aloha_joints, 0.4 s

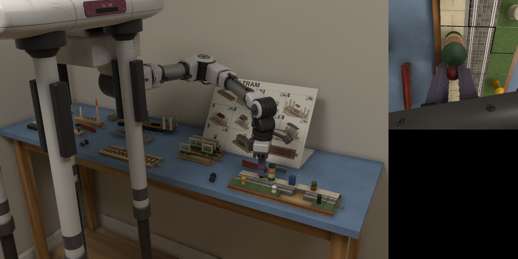R joints 13 90 101 109 -86 -79 -47, 422 -434 42, 0 -1 -100, -97 -25 0, 14. Torso joints 680. Base. Camera -696 -858 655, 79 49 -36, 52 -86 -2
[0.226, 1.568, 1.764, 1.908, -1.496, -1.380, -0.824, 0.13, 0.680, 0.000, 0.000, 0.000]

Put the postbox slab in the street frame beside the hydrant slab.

[0.226, 1.568, 1.764, 1.908, -1.496, -1.381, -0.824, 0.23, 0.680, 0.000, 0.000, 0.000]
